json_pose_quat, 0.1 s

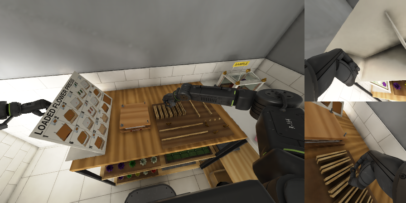R 568 -189 885, 0 0 -100, 88 48 0, 6, tips 15 24 91, 15 48 92, 6 37 57, -8 35 51, -18 33 46. L 548 433 968, 20 -34 -92, -46 80 -39, 0, tips 17 -37 68, 15 -40 104, 5 -37 63, -9 -34 56, -19 -33 51. Base. Head -10 46. Camera 133 -13 1396, 69 -12 -72, -17 -99 0
{"right": {"position": [0.568, -0.189, 0.885], "rotation": [0.002, -0.511, -0.860, -0.001], "gripper": 0.006, "thumb": [0.015, 0.024, 0.091], "index": [0.015, 0.048, 0.092], "middle": [0.006, 0.037, 0.057], "ring": [-0.008, 0.035, 0.051], "little": [-0.018, 0.033, 0.046]}, "left": {"position": [0.548, 0.433, 0.968], "rotation": [0.053, -0.252, 0.947, -0.192], "gripper": 0.000, "thumb": [0.017, -0.037, 0.068], "index": [0.015, -0.040, 0.104], "middle": [0.005, -0.037, 0.063], "ring": [-0.009, -0.034, 0.056], "little": [-0.019, -0.033, 0.051]}, "base": [0.000, 0.000, 0.000], "head": [-0.171, 0.798]}

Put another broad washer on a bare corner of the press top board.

{"right": {"position": [0.587, -0.146, 0.890], "rotation": [-0.001, -0.530, -0.848, -0.001], "gripper": 0.003, "thumb": [0.015, 0.025, 0.090], "index": [0.016, 0.045, 0.091], "middle": [0.006, 0.037, 0.056], "ring": [-0.008, 0.035, 0.050], "little": [-0.018, 0.034, 0.046]}, "left": {"gripper": 0.001, "index": [0.015, -0.040, 0.105]}}
